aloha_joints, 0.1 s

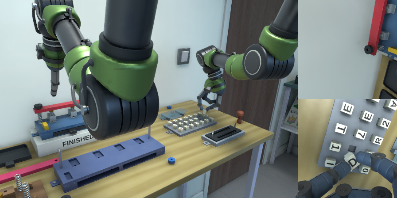R joints 21 15 75 -21 -107 -47, 515 -406 79, 22 6 -97, 89 40 22, 0, tips 0 -4 143, 12 19 147, -12 -22 98. L joints 0 9 113 0 -105 0, 636 221 303, 83 0 -55, -55 0 -83, 126, tips 0 75 145, 12 -74 147, -12 -74 147. Torso joints 842. Base. Camera -135 384 471, 77 -55 -34, -58 -82 2
[0.000, 0.151, 1.970, -0.002, -1.829, -0.002, 1.00, 0.000, 0.075, 0.145, 0.012, -0.074, 0.147, -0.012, -0.074, 0.147, 0.363, 0.266, 1.302, -0.367, -1.873, -0.828, 0.00, 0.000, -0.004, 0.143, 0.012, 0.019, 0.147, -0.012, -0.022, 0.098, 0.842, 0.000, 0.000, 0.000]

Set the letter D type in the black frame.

[0.000, 0.151, 1.969, -0.002, -1.829, -0.002, 1.00, 0.000, 0.075, 0.145, 0.012, -0.074, 0.147, -0.012, -0.074, 0.147, 0.420, 0.165, 1.436, -0.151, -1.933, -0.380, 0.00, 0.000, 0.000, 0.142, 0.012, 0.010, 0.144, -0.012, -0.022, 0.098, 0.842, 0.000, 0.000, 0.000]
